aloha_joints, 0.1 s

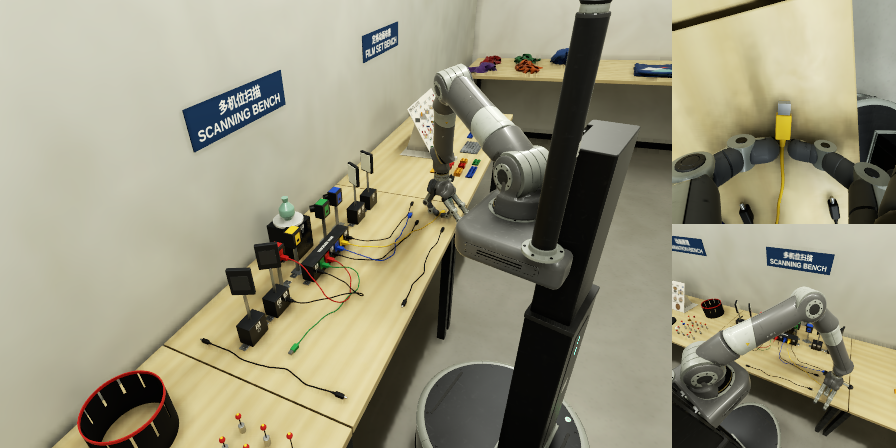R joints 29 63 -15 91 17 35 113, 492 -373 3, -1 0 -100, -100 3 1, 8, tips 0 -17 158, 30 125 157, 0 14 160, -30 125 157. Torso joints 876. Base. Camera -272 1027 956, 60 -60 -52, -74 -67 -8
[0.514, 1.097, -0.258, 1.592, 0.301, 0.609, 1.977, 0.05, 0.000, -0.017, 0.158, 0.030, 0.125, 0.157, 0.000, 0.014, 0.160, -0.030, 0.125, 0.157, 0.876, 0.000, 0.000, 0.000]

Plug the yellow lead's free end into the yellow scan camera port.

[0.514, 1.097, -0.258, 1.592, 0.300, 0.609, 1.976, 0.00, 0.000, -0.014, 0.158, 0.030, 0.124, 0.157, 0.000, 0.009, 0.160, -0.030, 0.125, 0.157, 0.876, 0.000, 0.000, 0.000]
